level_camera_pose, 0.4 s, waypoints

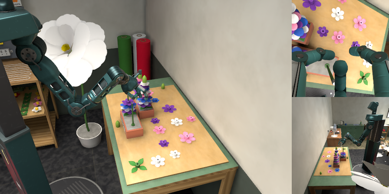R -34 740 1108, 54 84 3, 10 -2 -99, 32, tips 0 -21 144, 26 15 153, 19 -11 99. Base. Camera 1731, -1 55 84, 100 1 0
R491685527554584503510498401032t500500500i500500500m500500500 B500500500

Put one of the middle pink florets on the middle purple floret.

R513712527553585509516500401031t500500501
